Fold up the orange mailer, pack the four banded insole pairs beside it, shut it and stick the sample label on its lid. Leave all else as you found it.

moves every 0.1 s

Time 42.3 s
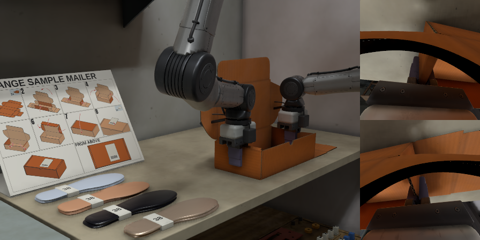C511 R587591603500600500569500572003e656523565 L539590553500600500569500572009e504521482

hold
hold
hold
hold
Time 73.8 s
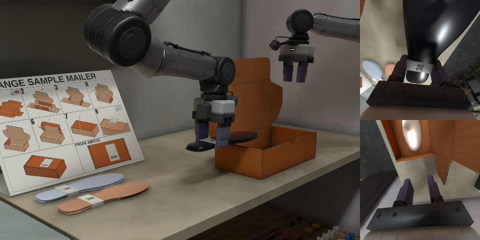C511 R589541612492599490428501569035e674502608 L522571534494600493573499431054e473504478

L537500539501501500500
L537500539
L538501538
L538500539
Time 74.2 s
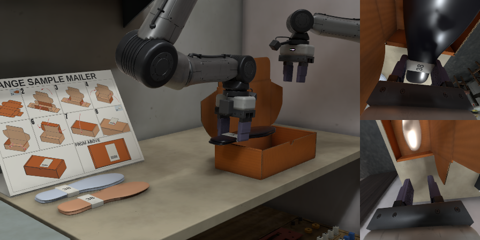C511 R589541612492599490428501569035e674502608 L537571550494600494572500431054e485515493

L537501538
L534502537
L531503534
L524504527
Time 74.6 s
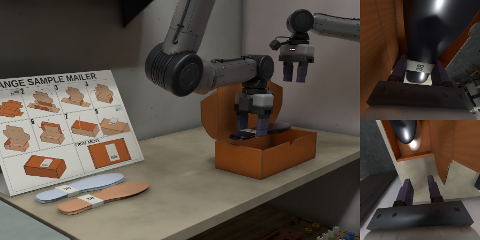C511 R589541612493599490428501569035e674502608 L551572566494600494572500431054e499521508

L517504519
L508503509
hold
L500500500
